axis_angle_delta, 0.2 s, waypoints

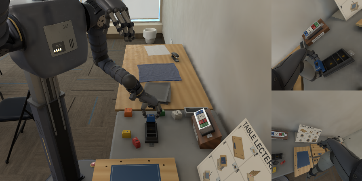R 370 47 1310, 0 0 -100, 100 0 0, 96, tips 15 -12 123, 21 106 124, 4 106 125, -13 107 122, -28 104 102. L 337 294 815, 0 0 -100, -80 -60 0, 38, tips 15 -21 124, 24 -74 125, 6 -74 125, -10 -42 56, -22 -42 51. Base. Camera 869 -493 1517, -54 68 -50, 79 61 -2

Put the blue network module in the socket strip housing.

right position: 0.0 0.0 0.0
left position: 0.1 -0.1 -0.4; gripper: 2.3; thumb: 0.4 -4.1 -1.6; index: -0.3 2.2 -0.6; middle: -0.1 2.2 -0.8; ring: 0.0 0.0 0.0; little: 0.1 0.1 0.1
base: 0.0 0.0 0.0
